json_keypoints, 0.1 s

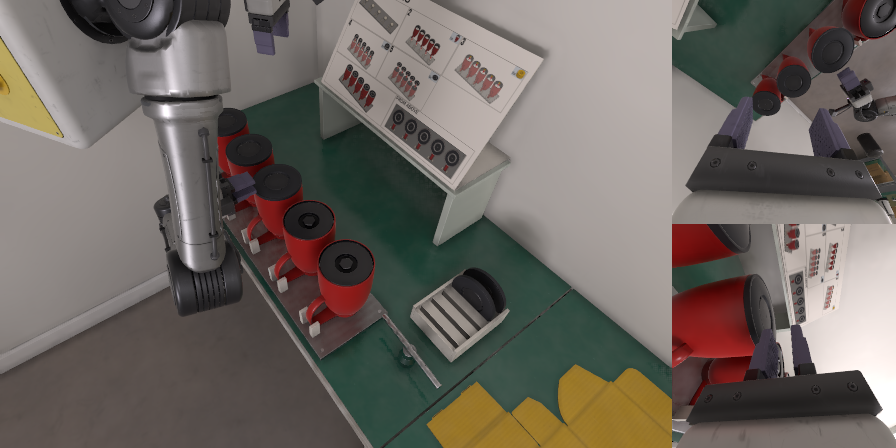R 221 -129 999, 85 -52 -4, 3 -2 100, 20. L 421 -119 1252, 0 0 -100, -99 -12 0, 71. Base. Camera -322 -588 1691, 58 25 -78, 40 -92 0
{"right": {"points": [118.8, -66.4, 1002.9, 220.5, -128.6, 978.7, 221.8, -129.2, 1018.4]}, "left": {"points": [421.7, -119.1, 1371.6, 376.3, -124.6, 1251.7, 466.6, -113.5, 1251.6]}, "base": [0.0, 0.0, 0.000]}

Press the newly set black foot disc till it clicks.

{"right": {"points": [143.9, -82.0, 1024.2, 241.3, -141.8, 982.5, 247.6, -145.5, 1021.5]}, "left": {"points": [421.8, -119.2, 1371.8, 376.5, -124.8, 1251.8, 466.8, -113.6, 1251.7]}}
